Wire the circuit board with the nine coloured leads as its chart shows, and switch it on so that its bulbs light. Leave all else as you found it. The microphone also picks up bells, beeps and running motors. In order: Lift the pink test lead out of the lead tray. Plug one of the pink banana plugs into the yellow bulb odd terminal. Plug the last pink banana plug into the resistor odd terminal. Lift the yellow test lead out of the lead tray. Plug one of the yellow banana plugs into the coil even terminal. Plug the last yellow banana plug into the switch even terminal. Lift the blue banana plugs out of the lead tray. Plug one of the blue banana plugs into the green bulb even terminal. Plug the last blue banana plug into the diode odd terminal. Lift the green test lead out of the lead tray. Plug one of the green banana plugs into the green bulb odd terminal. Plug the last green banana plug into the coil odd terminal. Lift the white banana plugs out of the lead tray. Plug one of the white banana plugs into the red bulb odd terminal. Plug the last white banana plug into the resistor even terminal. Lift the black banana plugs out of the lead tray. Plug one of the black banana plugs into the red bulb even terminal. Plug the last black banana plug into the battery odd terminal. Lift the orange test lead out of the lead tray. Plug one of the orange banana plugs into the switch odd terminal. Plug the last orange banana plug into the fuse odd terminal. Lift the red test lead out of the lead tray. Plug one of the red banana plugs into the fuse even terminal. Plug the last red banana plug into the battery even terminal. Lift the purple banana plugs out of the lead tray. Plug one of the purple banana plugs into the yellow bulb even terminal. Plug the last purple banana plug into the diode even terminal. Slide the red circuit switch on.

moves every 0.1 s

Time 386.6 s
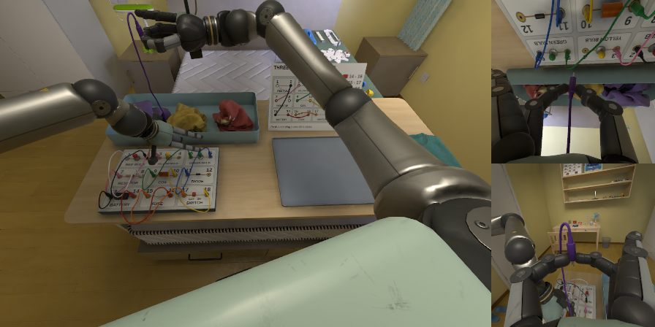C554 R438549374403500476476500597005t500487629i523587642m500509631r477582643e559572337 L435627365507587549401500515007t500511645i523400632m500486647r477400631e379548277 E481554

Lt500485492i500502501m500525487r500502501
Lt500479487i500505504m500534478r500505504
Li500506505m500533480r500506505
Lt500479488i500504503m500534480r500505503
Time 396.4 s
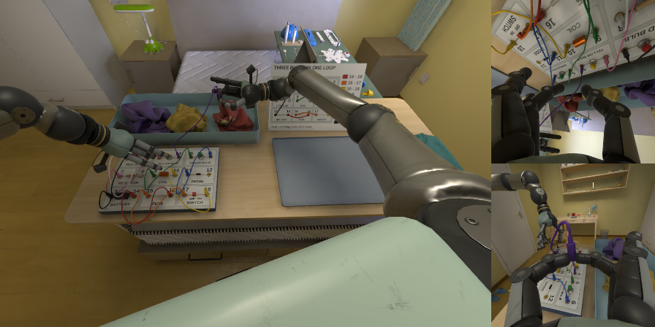C554 R476602389403500476476500597005t500487629i523587642m500509631r477582643e575580333 L420622349535587534423506563026t500522645i523430647m500478647r477430646e364544257 E481554

R493500471 L541460471501529502500
R490499460e523528480 L543461472501530502500
R488498453 L543460473503531500500e511475510
R486498450 L542462473503530499500e510477509
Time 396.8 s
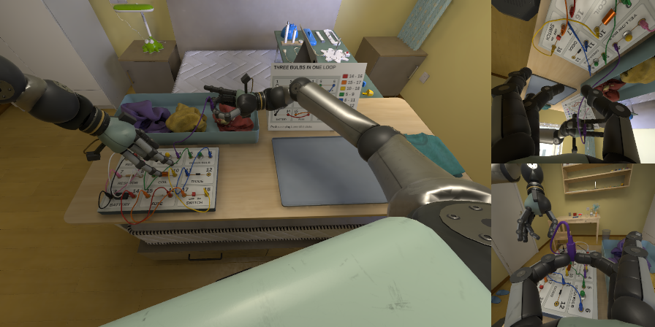C554 R470602374403500476476500597005t500487629i523587642m500509631r477582643e584591324 L437605336544587520456502590026t500522645i523429647m500478647r477430646e365535257 E481554

R486499451 L532471479502523499500
R486499453 L520482487501515499500
R485500452 L510491494501508499500
R485500450501500500500
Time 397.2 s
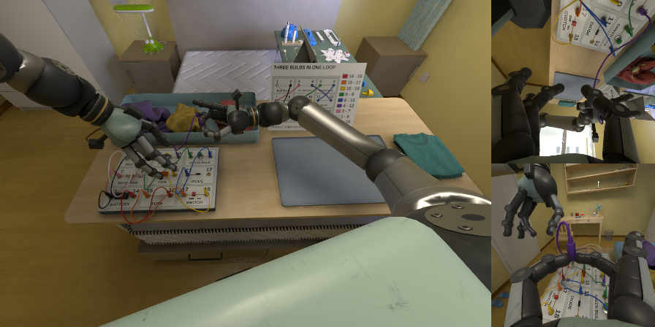C554 R464602353403500476476500597005t500487629i523587642m500509631r477582643e589601315 L446597330549587510480500598026t500522645i523429647m500478647r477430646e368530259 E481554

R486499452
R488499457
R491499466 L500499499
R494499477e501504495
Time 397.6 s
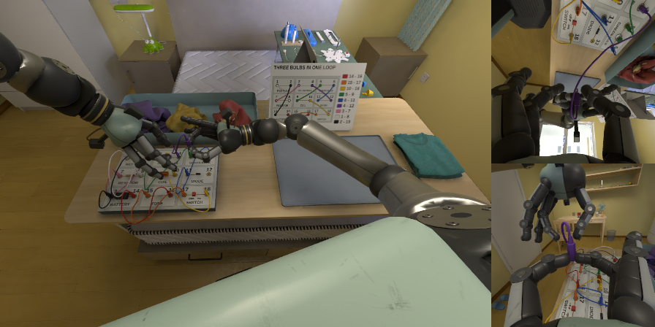C554 R459602337403500476476500597005t500487629i523587642m500509631r477582643e592607308 L447596330549586510480500598026t500522645i523429647m500478647r477430646e368530260 E481554

R497500488e500500499
R499500496
hold
hold
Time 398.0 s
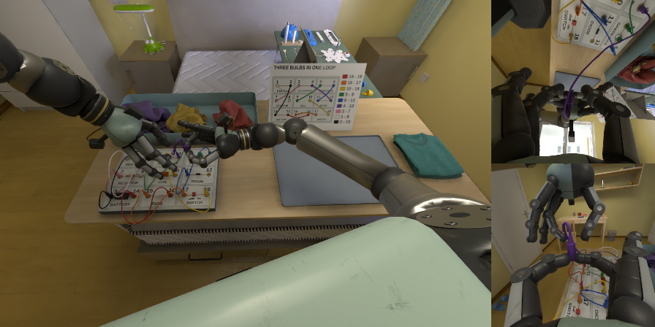C554 R458602333403500476476500597005t500487629i523587642m500509630r477582643e592607307 L446597330549586510480500598026t500522645i523429647m500478647r477430646e368530260 E481554

L503498497500494500500t500502500i500471485r500471486
L506496495499488501500i500475488r500474488
L511494492499479501500i500479488r500479488
L515493492500472501500i500489492r500490491
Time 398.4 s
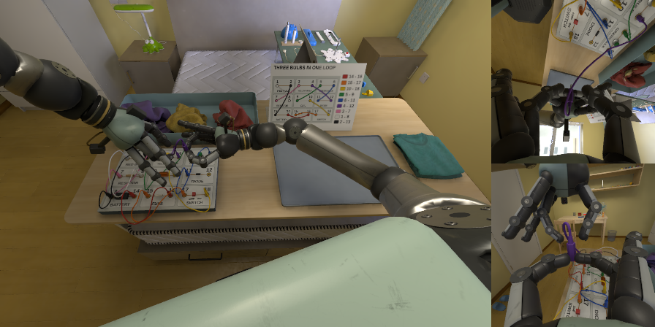C554 R458602333403500476476500597005t500487629i523587642m500509630r477582643e592607307 L449595329546587518463500593027t500523645i523406636m500478647r477405636e367530258 E481554

L517494494500472500500i500492494r500492493
L517496499500476499500r500492493
L514498503501483499500r500493494
L511500504501490499500r500496496
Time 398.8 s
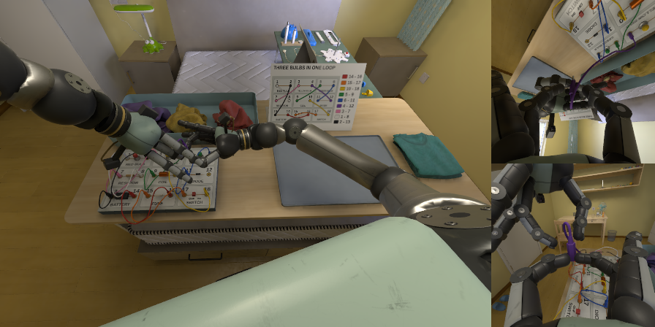C554 R458602333403500476476500597005t500487629i523587642m500509630r477582643e592607307 L455594329537587533433500574027t500524645i523398629m500478647r477399631e368529261 E481554

R500499499 Lr500498498
L502499499500499500500
hold
hold
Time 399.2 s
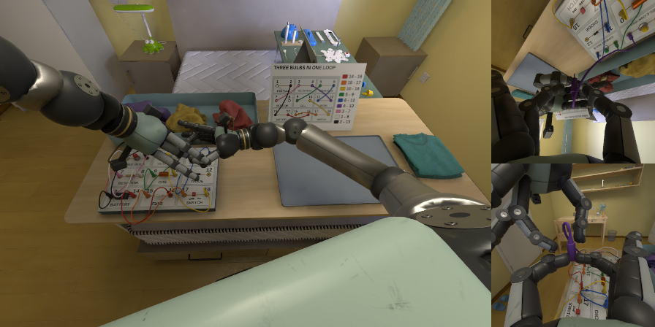C554 R458602333403500476476500597005t500487629i523587642m500509630r477582643e592607307 L457594329536587535430500572027t500524645i523398629m500478647r477397629e370529262 E481554

L503501502t500498500m500502500
L505502505t500494500m500505500e505499507
L505502504m500505500e505497506
Rt500502500m500494496 L503500502t500494500m500505500
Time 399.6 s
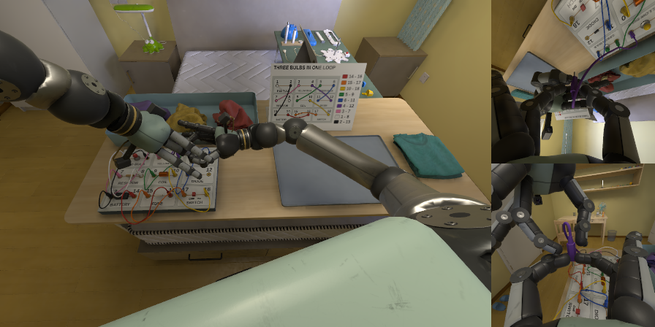C554 R458602333403500476476500597005t500487629i523587642m500509631r477582643e592607307 L458595331536587535430500572020t500520645i523398629m500482647r477397629e371528264 E481554

L501499500500500500500t500494500m500505500
Lt500494500m500505500
Lt500494500m500505500
Lt500499500m500506500
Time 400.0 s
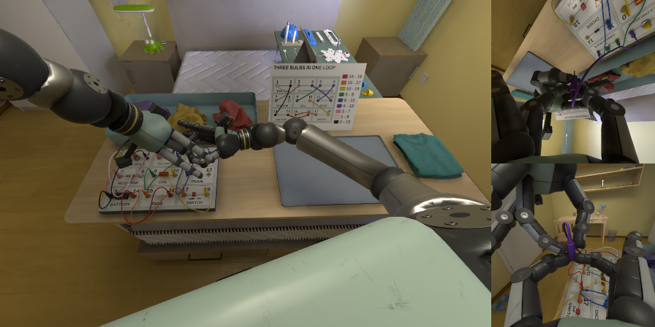C554 R458602333403500476476500597005t500487629i523587642m500509630r477582643e592607307 L458595331536587534430500572011t500515645i523398629m500486647r477397629e371528264 E481554

Lm500506500
Lm500506499
Lt500489496i500501501m500513494r500502502
Lt500480491i500504503m500524486r500506505
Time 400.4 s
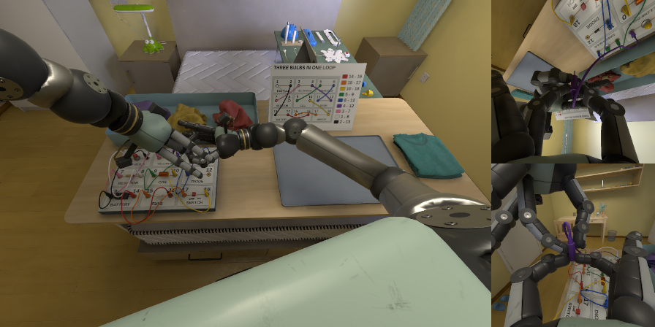C554 R458602333403500476476500597005t500487630i523587642m500509630r477582643e592607307 L458595331536587534430500572007t500514645i523398629m500490647r477397629e371528264 E481554

Rt500502499i500503498m500496497 Lt500479490i500508506m500525485
Rt500501500i500501499m500499499 Lt500487494m500516492r500506505
Rt500499500i500501500m500501500 Lt500489495i500506505m500515493r500506505
Li500507504r500506505
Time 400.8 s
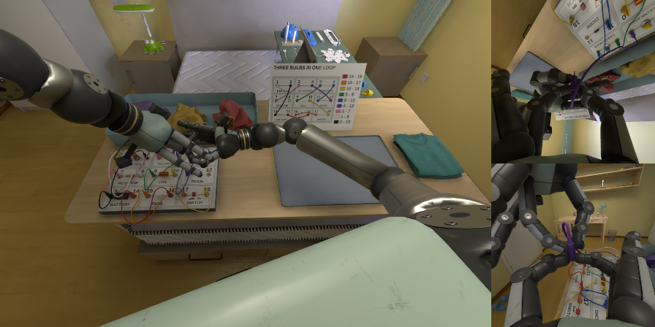C554 R458602333403500476476500597006t500487630i523585643m500510630r477582643e592607307 L458595331536587535430500572005t500512645i523405635m500489646r477404635e371528264 E481554

Rt500498500i500502499m500501500 Li500507504r500507505
Rm500501500 Li500507504
Rt500496500m500504500r500501499 Li500507504
Rt500494500i500505496m500506500r500508496 Li500507504m500516492r500503502
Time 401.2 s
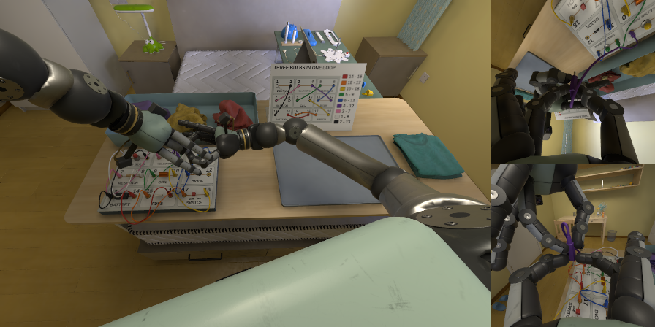C554 R458602333403500476476500597009t500485630i523587641m500511630r477582643e592607307 L458595331536587534430500572005t500512645i523414641m500489647r477411640e371528264 E481554

Ri500508494r500514492 Li500507504r500503502
Rt500498499i500508494r500515491 Li500506503
Ri500511492m500502500r500511492
Ri500508493r500507494
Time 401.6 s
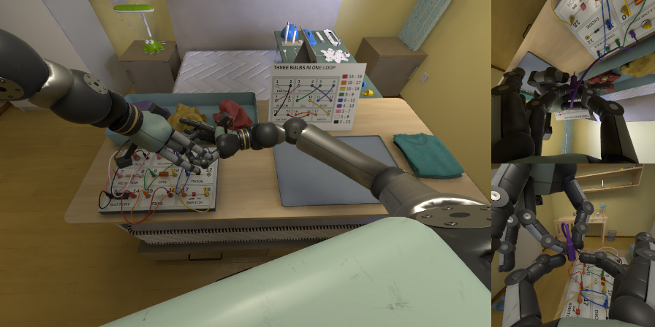C554 R458602333403500476476500597018t500481629i523596635m500516630r477598633e592607307 L458595331536587535430500572005t500512645i523421645m500489646r477414642e371528264 E481554

R501499499t500501500i500506495
R506500500r500504496
R513501502i500502498
R523501505
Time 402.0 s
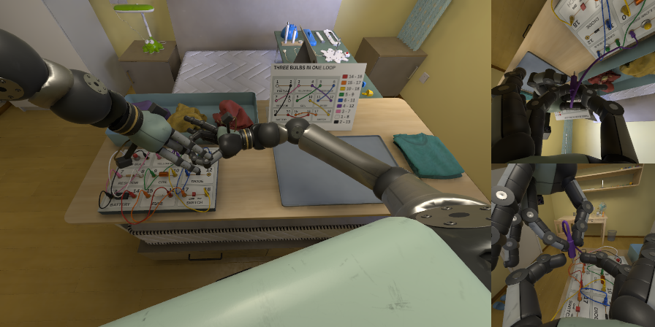C554 R460602333403500476476500597018t500481629i523602630m500517630r477599632e594606307 L458595331536587534430500572005t500512645i523422645m500489646r477414642e371528264 E481554

R533500507
R542498509
R548495511 L501501500
R550493512 L501507504500498500500
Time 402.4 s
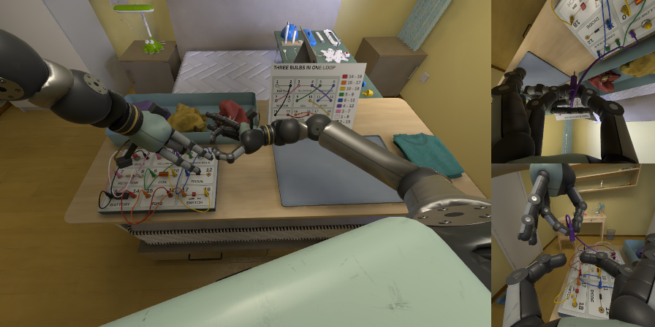C554 R477601338403500476476500597018t500481629i523602629m500517630r477599632e606600302 L458595331536587535430500572005t500512645i523422645m500489646r477414642e371528264 E481554

R551491512 L501516509499496500500
R551491512 L502529517499493500500
R549491512e525472490 L504541524499490500500
R538493509 L504548527500489499500t500488495m500518491r500499499
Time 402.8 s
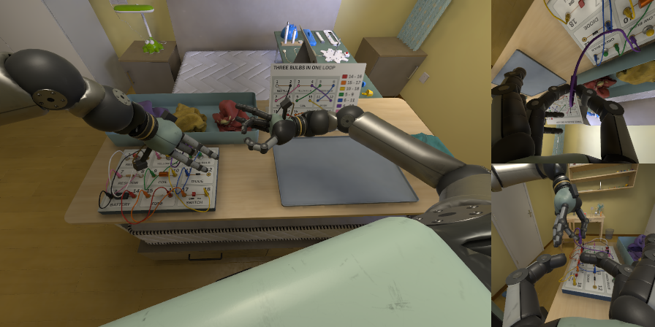C554 R499598343403500476476500597018t500481629i523602629m500517630r477599632e619589296 L460607339533587536424501565005t500512645i523422645m500489646r477414642e375534272 E481554

R524495505 L503549527500489499500t500486494m500522489
R511497501 L502549523500490500500t500484492m500525487r500500499e514527520
L502547517500492500500t500481491m500528484r500502501e514525517
Re498503502 L501546509t500479490m500531482r500504502e509527510
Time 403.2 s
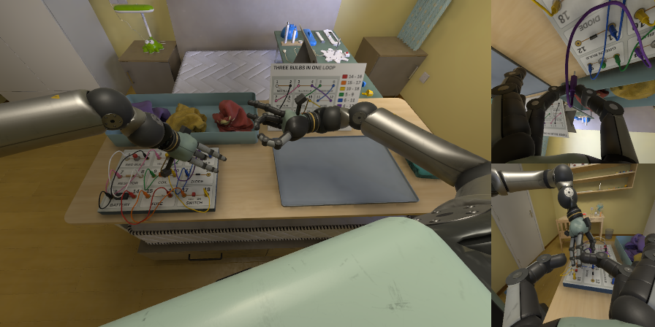C554 R506597345403500476476500597018t500481629i523602629m500517630r477599632e621585294 L461626348528587539416502554004t500512644i523422645m500489646r477414641e381546280 E481554

R499499498 L500545502t500478488m500534479r500506503e505527506
L499538499r500504502
L499532498t500480490m500531482r500504502
L499522499t500486493i500502501m500524487r500504502
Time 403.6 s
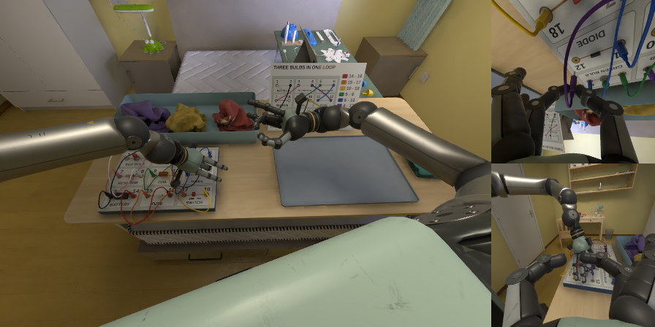C554 R506597345403500476476500597018t500481629i523602629m500517630r477599632e621585294 L461645350527587540415503553004t500511644i523422645m500489646r477420644e383556282 E481554

L499512498t500491496m500517492
L499505499
Lr500501500
Li500499500
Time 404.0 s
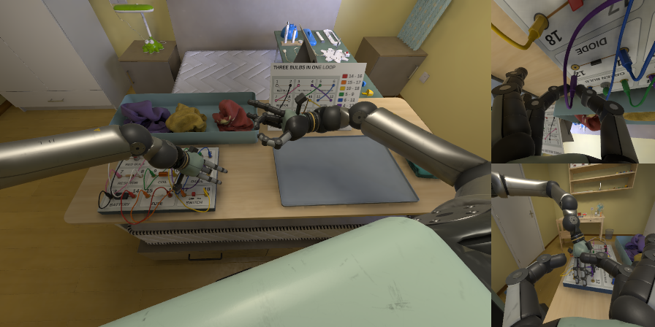C554 R506597345403500476476500597018t500481629i523602629m500517630r477599632e621585294 L461649350528587540415502553005t500512644i523423646m500489646r477423646e383558282 E481554

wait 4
R499499499
hold
hold
hold
L499503500500499498500
L498506501499499496500
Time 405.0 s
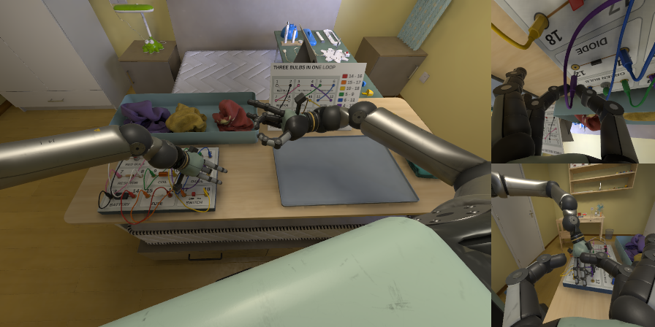C554 R506597345403500476476500597018t500481629i523602629m500517630r477599632e621585295 L461649351528587540415503552005t500512644i523422646m500489646r477423645e382559281 E481554

R499499498 L498507501
L500505502
L502505502500500499500
L502504501
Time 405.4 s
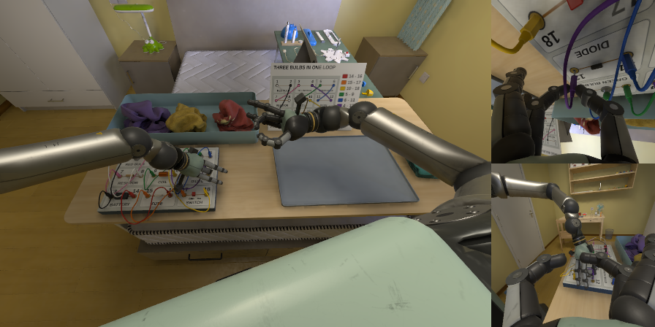C554 R506597345403500476476500597018t500481629i523602629m500517630r477599632e621585295 L461652352530587540415506552005t500512644i523422646m500489646r477423645e383561281 E482554

L501505500
L499505499
L498504498
Lt500488495m500521490r500499500
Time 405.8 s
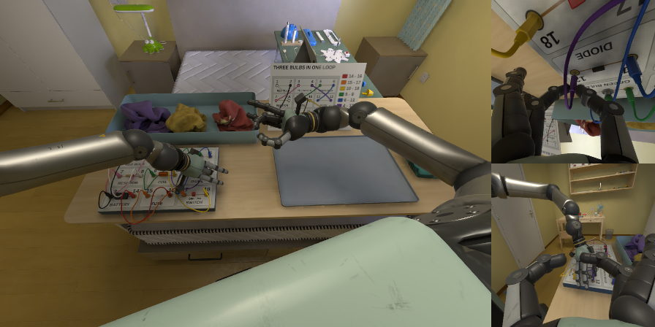C554 R506597345403500476476500597018t500481629i523602629m500517630r477599632e621585295 L462654352531586540415507552005t500512644i523422646m500489646r477423645e383562282 E481554

Lt500485494m500524488
Lt500483492m500527485
L499502498t500480490m500532481
L499504497t500478488m500535478
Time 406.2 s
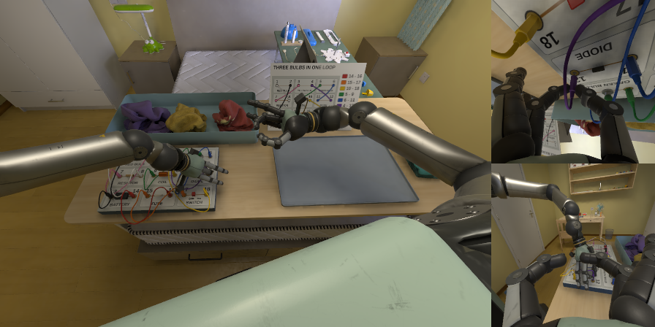C554 R506597345403500476476500597018t500481629i523602629m500517630r477599632e621585295 L461654352531586540415507552004t500511644i523422646m500489646r477422645e383562282 E481554

L499506497
L498509497t500479489
L498510497
L498512496
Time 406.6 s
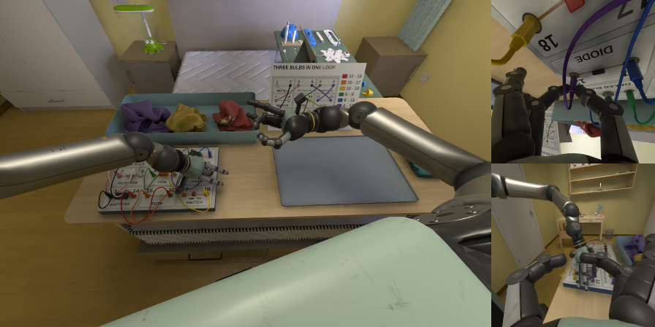C554 R506597345403500476476500597018t500481629i523602629m500517630r477599632e621585295 L461655353531586540415507552004t500511644i523422646m500489646r477422645e383564282 E481554

L498513496
L498511496
hold
Lt500479488m500534479
hold
Lt500484492m500527486
L498507496t500494498m500510496
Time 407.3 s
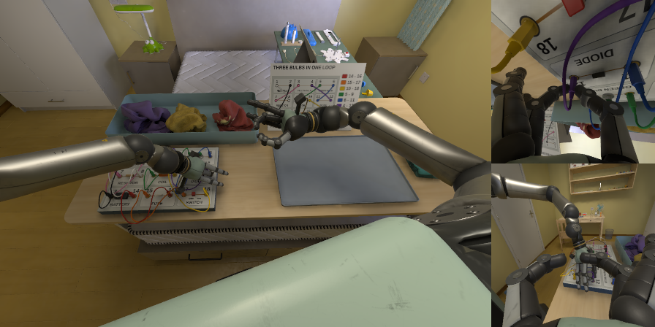C554 R506597345403500476476500597018t500481629i523602629m500517630r477599632e621585295 L461657353531586541415507552004t500510643i523422646m500489646r477422645e383564281 E481554

L498504497t500501500m500501500
L499499497m500499500
L500493498t500501500e502493503
L500481498t500501500e500487502
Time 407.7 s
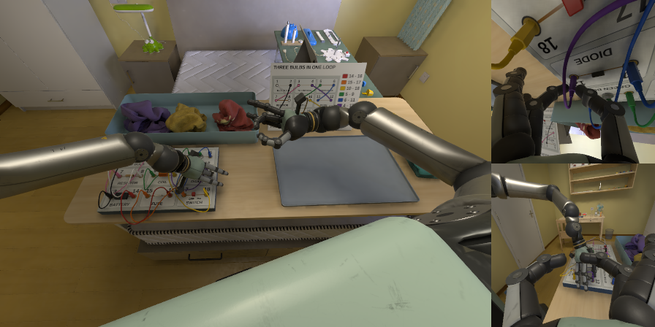C554 R506597345403500476476500597018t500481629i523602629m500517630r477599632e621585294 L461656352531587540415507552008t500512644i523422646m500486647r477422645e383563281 E481554

L499470496t500503500m500499499e496482499
L497462494t500507501i500492496m500494500r500492496e492477496
L497460494t500511501i500486492m500490500r500486492
L497466495t500510501i500483489r500486492
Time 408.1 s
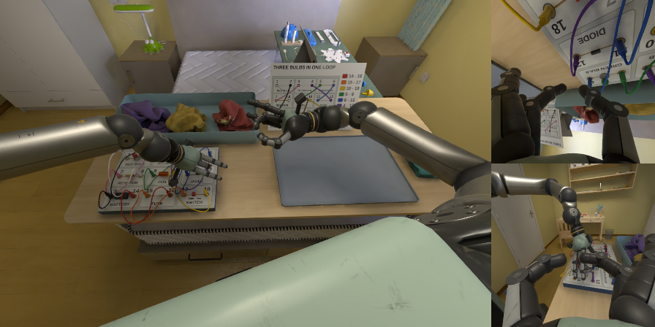C554 R506597345403500476476500597018t500481629i523602629m500517630r477599632e621585295 L461641350531586540415507552018t500518645i523416642m500482646r477415642e380554280 E481554

L497477495i500484489m500494500r500487491
L498487497t500504500i500488491r500489491
Lr500491493
Li500496497r500494495
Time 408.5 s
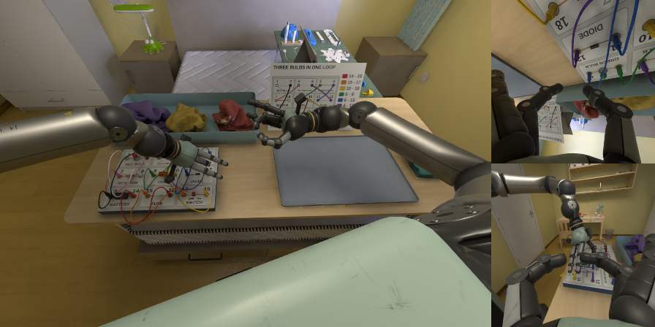C554 R506597345403500476476500597018t500481629i523602629m500517630r477599632e621585295 L460635349531587540415507552031t500525645i523399631m500476646r477399631e379551279 E481554

Lt500501500
Li500499499
Lr500497497
Lr500496496
Lr500496496
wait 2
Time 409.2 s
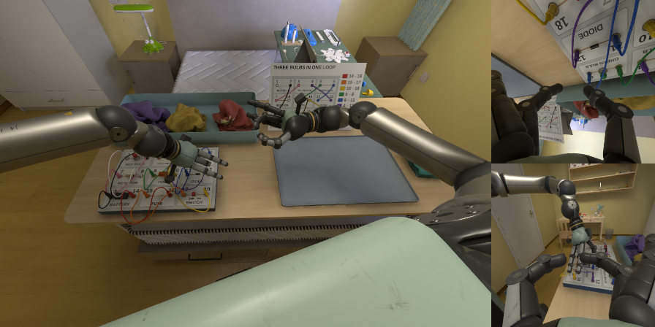C554 R506597345403500476476500597018t500481629i523602629m500517630r477599632e621585295 L460635349531587540415507552031t500525645i523398629m500476646r477401632e379551279 E481554

L496494493t500496500m500503500r500497497
L492487488500502501500t500497499m500503499
L489483482498507503500t500490497i500503503m500515496r500498499
L488484478495513506500t500498500i500499500m500502500r500496496
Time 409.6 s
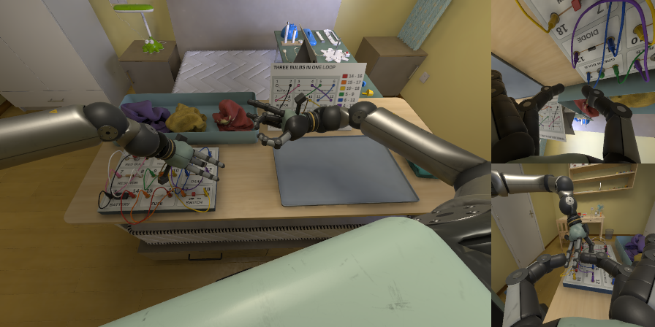C554 R506597345403500476476500597018t500481629i523602629m500517630r477599632e621585294 L457631345531588537417505555023t500522644i523398630m500481645r477401633e376547276 E481554

L488490479491521509500t500496499i500501500m500505499r500496497
L489497482489527511500t500502501i500499499m500496502r500497497
L491501484488531510500i500498498e519479516
L491502483487532509500t500502501
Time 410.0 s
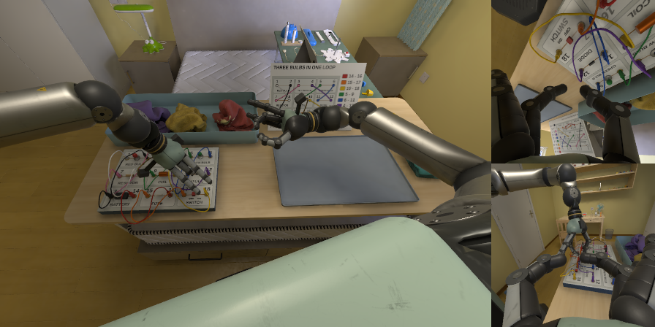C554 R506597345403500476476500597018t500481629i523602629m500517630r477599632e621585295 L452629337527595513442505582020t500520644i523400632m500482646r477398629e380539278 E481554

L490501483486532507500
L490502482485532505500
L491505484486531502500
L492509486487527501500
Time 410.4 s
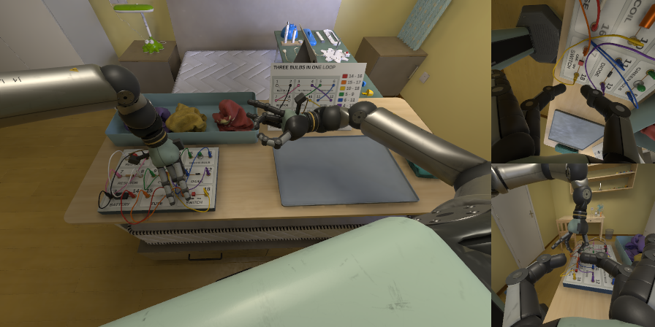C554 R506597345403500476476500597018t500481629i523602629m500517630r477599632e621585295 L448630330519597486479519596022t500521645i523399631m500481646r477397629e391534286 E481554

L493517489491520500500
L496524493495511500500
L498524496497505500500
L499518498
